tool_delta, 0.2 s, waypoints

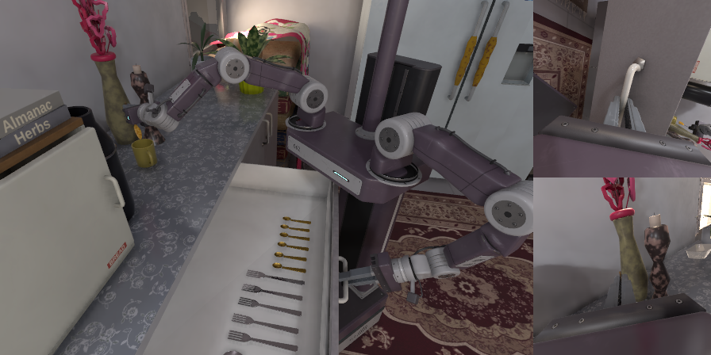R -490 402 1012, -72 15 68, 69 0 73, 2. L 233 743 549, -85 50 18, -49 -86 10, 13. Camera 819, 0 57 82, 100 -1 0

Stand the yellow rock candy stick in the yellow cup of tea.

R488500500500500500498 L501500500500500500487
